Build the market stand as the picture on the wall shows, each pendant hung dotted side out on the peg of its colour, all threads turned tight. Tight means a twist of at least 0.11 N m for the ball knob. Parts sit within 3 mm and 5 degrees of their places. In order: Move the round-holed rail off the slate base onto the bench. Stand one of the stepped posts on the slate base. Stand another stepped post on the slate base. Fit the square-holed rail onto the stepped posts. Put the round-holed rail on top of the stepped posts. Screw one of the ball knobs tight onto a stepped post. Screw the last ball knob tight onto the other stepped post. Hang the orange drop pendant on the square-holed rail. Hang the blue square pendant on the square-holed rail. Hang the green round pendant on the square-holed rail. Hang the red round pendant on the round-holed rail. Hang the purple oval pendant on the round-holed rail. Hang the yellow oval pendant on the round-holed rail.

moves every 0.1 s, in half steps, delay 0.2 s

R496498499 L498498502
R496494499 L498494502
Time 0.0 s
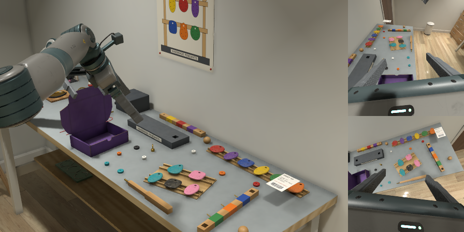C523 R469627560544582537532524408128e421576453 L423650649556548433431481430128e321669712

R496484499e502484500 L498484502e500486500
R496468499e502468500 L496470499e500470498
R496452499e502452500 L496452499e500454498
R496440499e500440502 L496440499e504444501
R496430499e498430502 L496432501e507440504
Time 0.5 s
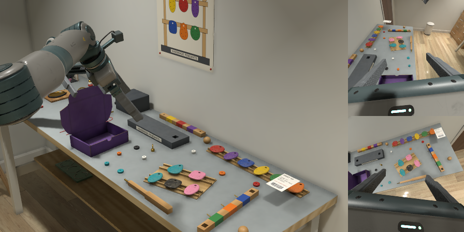C523 R469624560544582537532524408128e421574453 L423648649556548433431481430128e321667712

R496434499e498434502 L498434502e507442504
R496444499e500444502 L498444502e502446500
R498446500e502446500 L498444500e502446500
R498446500e502446500 L498446500e500448498
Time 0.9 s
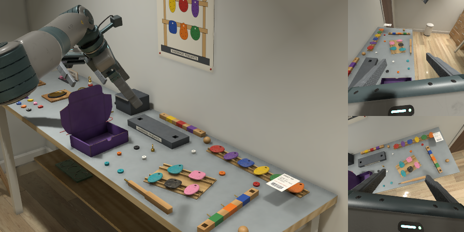C523 R469614560544582537532524408128e421563453 L423637649556549433431481430128e321657712

R496442499e502442502 L496442499e502446500
R496446499e502446502 L496446501e500448498
R496444499e502444502 L496446501e500448500
R496446499e502446500 L498448502e500448500
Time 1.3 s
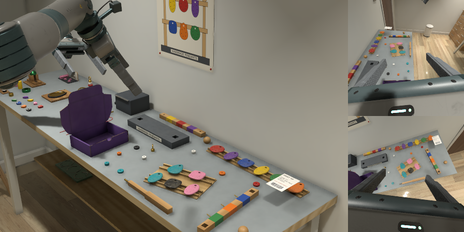C523 R469605560544582537532524408128e421555453 L423628649556549433431481430128e322648712

R496448499e502448500 L498450502e498450498
R496456499e504456501 L498456502e495452495
R496470499 L496470499e495466495
hold
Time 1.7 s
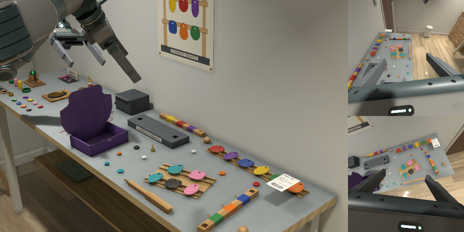C523 R469596560544582537532524408128e421546453 L423619649556548433431481430128e321639712

hold
L498498502
hold
hold
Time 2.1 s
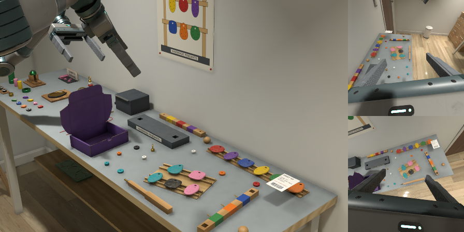C523 R469593560544582537532524408128e421542453 L423616649556548433431481430128e321635711

hold
hold
B505498500
B515494500
B527490500
